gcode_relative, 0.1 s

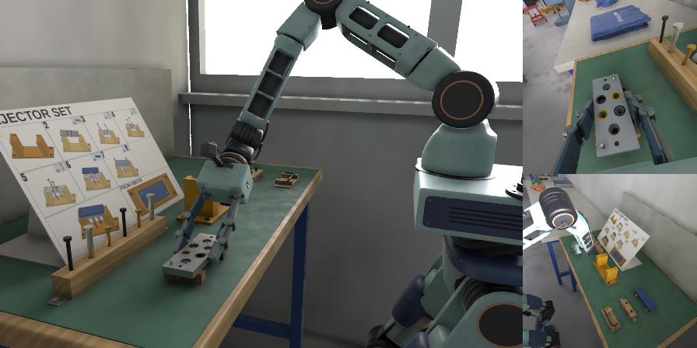R 459 304 35, -3 81 -58, 100 4 1, 56. Base. Camera 140 865 346, 33 -91 -26, -94 -34 2

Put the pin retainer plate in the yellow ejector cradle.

G91 G1 X1.8 Y-8.8 Z16.4 A0.0 B0.0 C0.0 S45.7
